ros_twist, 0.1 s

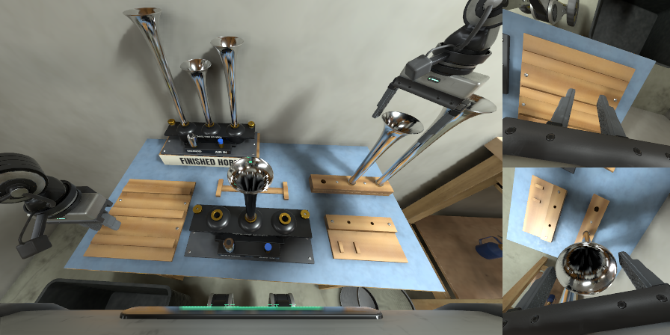R 440 -349 272, 0 0 -100, 84 54 0, 99. L 263 365 98, 0 0 -100, -2 100 0, 36. Base. Head 0 52. Camera 116 0 517, 62 0 -78, 0 -100 0

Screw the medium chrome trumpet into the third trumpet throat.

right_twist: {linear: {x: -0.001, y: 0.000, z: 0.004}, angular: {x: 0.00, y: 0.00, z: 0.00}}
right_gripper: {position: 0.093}
left_twist: {linear: {x: 0.000, y: 0.000, z: 0.000}, angular: {x: 0.00, y: 0.00, z: 0.00}}
left_gripper: {position: 0.036}
cmd_vel: {linear: {x: 0.000, y: 0.000}, angular: {z: 0.00}}
head: {pan: 0.00, tilt: 0.00}
